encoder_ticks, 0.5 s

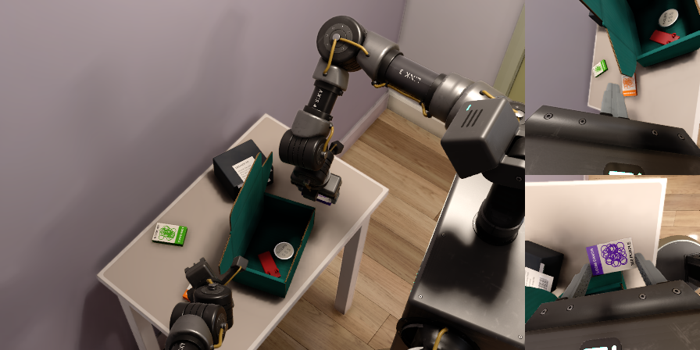R joints 91 20 -129 112 -71 -14 91, 429 -268 95, 2 -30 -95, -100 -1 -2, 77. L joints 90 34 -124 113 -10 -24 -150, 549 81 185, 44 -58 -69, -70 26 -66, 0. Torso joints 776. Base. Camera 125 661 1558, 25 -51 -82, -90 -43 -1
3081,2281,585,3323,1236,1886,3085,77,3076,2431,636,3328,1929,1770,346,0,776,0,0,2048

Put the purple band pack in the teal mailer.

3103,2142,615,3242,1233,1917,2898,75,3064,2428,634,3318,1938,1769,336,0,784,0,0,2048
